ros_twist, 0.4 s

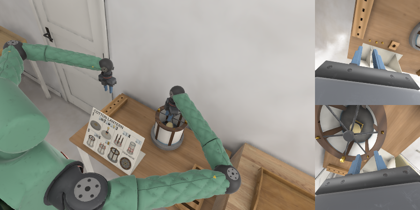R 746 -240 1070, -7 7 -99, -73 -69 0, 38. L 703 214 1082, 0 0 -100, 5 -100 0, 30. Base. Camera 2 -463 1981, 63 26 -73, 49 -86 11

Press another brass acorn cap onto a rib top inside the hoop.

right_twist: {linear: {x: -0.096, y: 0.189, z: -0.097}, angular: {x: 0.10, y: 0.08, z: -0.10}}
right_gripper: {position: 0.038}
left_twist: {linear: {x: -0.001, y: 0.000, z: 0.001}, angular: {x: 0.00, y: 0.00, z: 0.00}}
left_gripper: {position: 0.030}
cmd_vel: {linear: {x: 0.000, y: 0.000}, angular: {z: 0.000}}
